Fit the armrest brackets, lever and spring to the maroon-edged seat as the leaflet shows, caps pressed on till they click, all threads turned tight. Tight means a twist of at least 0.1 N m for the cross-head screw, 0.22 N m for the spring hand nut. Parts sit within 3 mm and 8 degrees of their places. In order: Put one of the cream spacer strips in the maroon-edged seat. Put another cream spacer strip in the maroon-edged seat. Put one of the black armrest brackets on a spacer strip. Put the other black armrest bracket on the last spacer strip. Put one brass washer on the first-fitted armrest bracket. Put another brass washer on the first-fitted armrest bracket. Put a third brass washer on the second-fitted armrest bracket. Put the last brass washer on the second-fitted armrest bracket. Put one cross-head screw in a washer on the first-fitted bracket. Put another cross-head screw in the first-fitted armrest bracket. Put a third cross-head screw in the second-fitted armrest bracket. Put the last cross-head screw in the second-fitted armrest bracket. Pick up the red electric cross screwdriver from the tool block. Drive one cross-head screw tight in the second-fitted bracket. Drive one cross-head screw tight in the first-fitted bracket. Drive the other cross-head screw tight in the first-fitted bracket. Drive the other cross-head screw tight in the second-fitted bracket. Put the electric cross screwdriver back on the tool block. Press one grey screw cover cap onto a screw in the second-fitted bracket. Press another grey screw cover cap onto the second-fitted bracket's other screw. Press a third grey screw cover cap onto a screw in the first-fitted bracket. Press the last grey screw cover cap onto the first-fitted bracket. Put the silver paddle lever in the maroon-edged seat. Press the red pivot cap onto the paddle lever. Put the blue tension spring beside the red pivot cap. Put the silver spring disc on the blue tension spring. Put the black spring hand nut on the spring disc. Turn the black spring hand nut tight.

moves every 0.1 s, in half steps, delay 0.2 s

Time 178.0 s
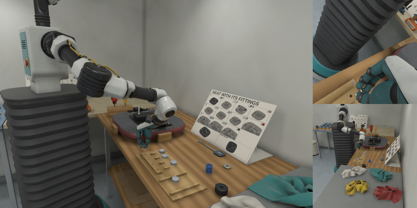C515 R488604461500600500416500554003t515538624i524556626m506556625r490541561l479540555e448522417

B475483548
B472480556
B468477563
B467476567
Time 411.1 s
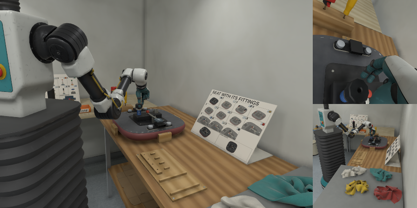C515 R474580550500600500504500600055t515511624i524581625m506581625r490541566l479539560e447560458

R501496498500418500500
R499496497500420500500
R498496499500438500500
R496494499500466500500
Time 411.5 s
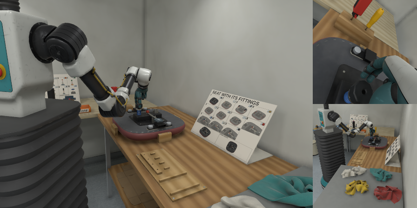C515 R474580550501600500459500591055t515512624i524581625m506581625r490541566l479539560e456555461

hold
hold
hold
R501498498t500503500i500498500m500497500
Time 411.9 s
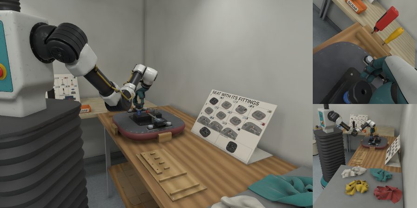C515 R474580550501600500441500581055t515512624i524581625m506581625r490541566l479539560e458552463

Rt500512500i500488500m500488500
R500496500t500512500m500488500
Rt500511500i500489500m500493500
Rt500504499i499497499m500497498
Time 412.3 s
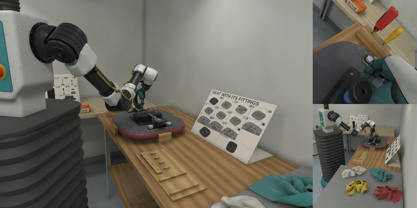C515 R474580550500600500441500581041t515518624i524574626m506574626r490541566l479539560e458552463

Rt501518496i498492498m500491497r500500498l500500498
Rt503531491i498485496m500485494r500500497
R498496499500502500500t503535489i498483496m500483494r500500497l501500497
R498496499500516500500t503536488i498481495m499482493r500500497
R498496499500532500500r500500497l501501498
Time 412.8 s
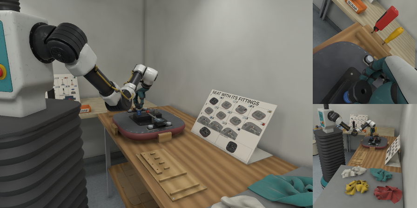C515 R474580550500600500441500581037t515520624i524572625m506572625r490541563l479539558e459552463

R498496499502544501500m499481493r500500497l500500498
R498496499500552500500r500500497l500500498
R500496500500558500500t508534489i496483495m500482494l500500498
R500496500501560498500t509532490m500483495r500501497l500501498
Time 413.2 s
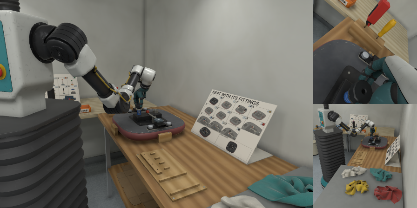C515 R474580550500600500461500592036t511520624i526571625m505572625r490540560l479540555e455556460

R500496500501558498500t510531491i496485496m500484495l500501498
R500496500501556498500t510530491l500501498
R498496499501544498500t511529492i496486496m500485495r499501499
R496496499500530500500t512528492m500487495l500501499
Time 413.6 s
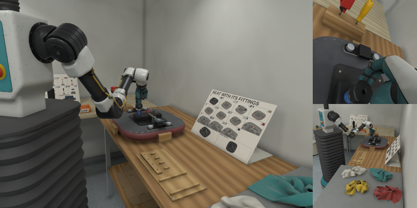C515 R474580550500600500499500600036t510520624i526571625m506572625r490541557l479541552e447560458

R494496498500522500500t512527493m500488496r499502499
R494496500500520500500t513526493m499489496
R494496500500520500500t514526493i497487497
R494496500500520500500t515526493
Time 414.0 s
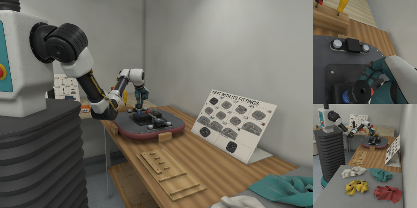C515 R475580550500600500520500598035t509520624i525571625m507570625r490543556l478542551e442561458

R492496499500522500500t516526493
R496496499500500500500
Rt518526493m500490497
R496496499500494500500
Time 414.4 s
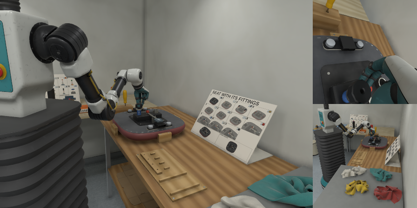C515 R475580550500600500532500595035t509521624i525571625m506570625r489543556l478542551e441561458

hold
hold
R496496499500500500500
hold
hold
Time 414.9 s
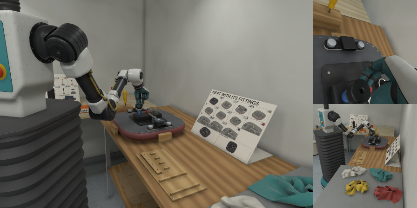C515 R475580550500600500527499596035t512520624i525571625m506569625r489543556l478542551e442561458

Rt515526493i497485496
hold
Rt508513498i498492499m500496499
Rt499500500i500500501m500500501
Rt500498500i500502500m500502500
Rt501496500i500504500m500504500
Rt502491500i500510499m500511499r500499502l500499501
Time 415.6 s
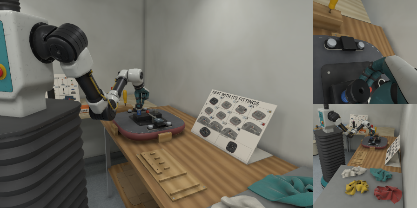C515 R475580550500600501526499596038t511518624i525573626m506570626r489543556l478542551e442561458

Rt503488499i499511499m500514499r501497503l500500503
Rt502493500m500510500r500499505l500499504
Rt501499500i499503500m500504500r500499503l501497504
R498490499r500501504l501498505
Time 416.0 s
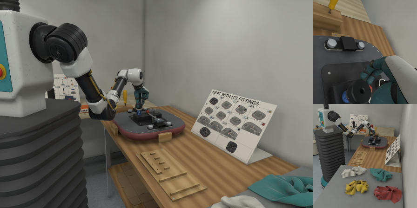C515 R475580550500600500527500596060t514508624i524583625m506583625r490541558l478541553e442561458

R496478499500502500500t501502500r500501504
R496462499
R494446498r500500502l500500502
R493434491r500499501
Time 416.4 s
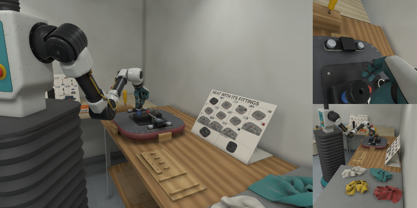C515 R475577550500600500528500596061t515509624i524585625m506584625r490542564l478539558e442560459

R486428480
R477428468r500499501
R470428459
R466430454
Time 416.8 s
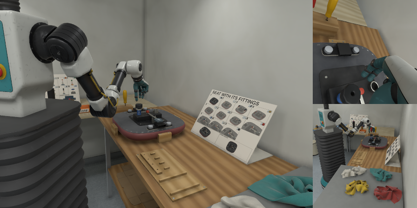C515 R473565548500600501528499596061t515509624i524585625m506584625r490541565l478539560e441558462

R466432452
R470444459
R479458471
R486474484
